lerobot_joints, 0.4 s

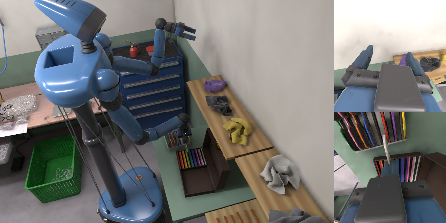R joints -18 10 80 0 -91 -68, 478 -86 107, 0 0 -100, 100 -7 0, 4. L joints 13 52 116 31 -102 -7, 676 235 743, 87 -32 -37, -35 -94 0, 94. Torso joints 801. Base. Camera 167 -1257 1463, 13 74 -66, 96 -26 -9
{"right_j1.pos": -18.0, "right_j2.pos": 10.2, "right_j3.pos": 80.4, "right_j4.pos": 0.1, "right_j5.pos": -90.5, "right_j6.pos": -67.9, "right_grip.pos": 4, "left_j1.pos": 12.7, "left_j2.pos": 52.4, "left_j3.pos": 115.7, "left_j4.pos": 31.1, "left_j5.pos": -101.8, "left_j6.pos": -6.6, "left_grip.pos": 100, "t1.pos": 801.0, "forward.pos": 0.0, "left.pos": 0.0, "turn_left.pos": 0.0}

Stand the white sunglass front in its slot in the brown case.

{"right_j1.pos": -9.2, "right_j2.pos": 10.8, "right_j3.pos": 77.4, "right_j4.pos": -0.1, "right_j5.pos": -88.5, "right_j6.pos": -75.4, "right_grip.pos": 5, "left_j1.pos": 12.7, "left_j2.pos": 52.4, "left_j3.pos": 115.7, "left_j4.pos": 31.1, "left_j5.pos": -101.8, "left_j6.pos": -6.6, "left_grip.pos": 100, "t1.pos": 801.0, "forward.pos": 0.2, "left.pos": -0.1, "turn_left.pos": 0.0}
